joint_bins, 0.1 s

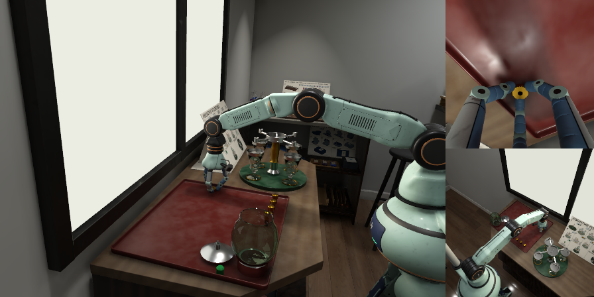R joints 6 67 44 1 64 -31, 683 -69 21, 0 0 -100, 91 42 0, 21, tips 0 -17 146, 16 9 146, -17 10 146. Torso joints 315. Base. Camera 352 1049 562, 25 -92 -31, -96 -27 4

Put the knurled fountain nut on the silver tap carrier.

129 122 132 128 130 124 11 128 128 128 128 128 128 128 128 128 128 128 128 128
